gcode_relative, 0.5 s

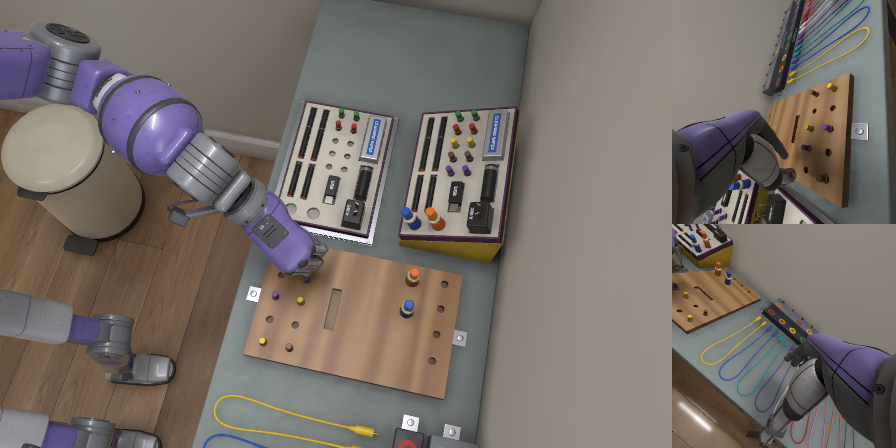R 362 -192 130, -10 0 -99, 99 0 -10, 96, tips 15 -12 123, 21 106 124, 4 106 125, -13 107 122. L 493 180 50, 33 26 -91, -64 77 -2, 7, tips 16 -31 124, 16 -63 125, 6 -43 74, -10 -40 66. Base. Camera 572 -119 914, -4 37 -93, 100 7 -2

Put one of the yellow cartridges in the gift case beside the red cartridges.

T2 G91 G1 X-6.3 Y-55.4 Z-28.5 A0.4 B0.3 C0.1 S7.4
